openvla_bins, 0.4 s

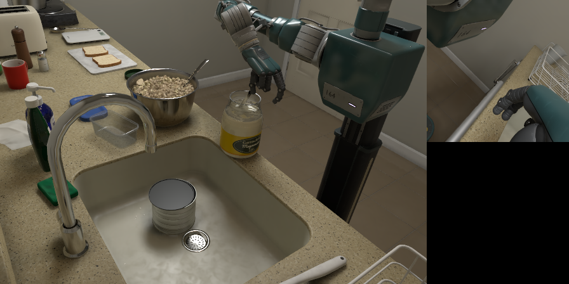R 150 -140 1021, -1 85 53, 73 37 -57, 67, tips 15 6 125, 24 88 125, 6 88 125, -10 40 66, -21 39 59. Camera 824, 7 -82 -56

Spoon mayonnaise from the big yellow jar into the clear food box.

127 125 131 128 128 128 180 128 128 128 128 128 128 128 128 128 128 128 128 128 128 128
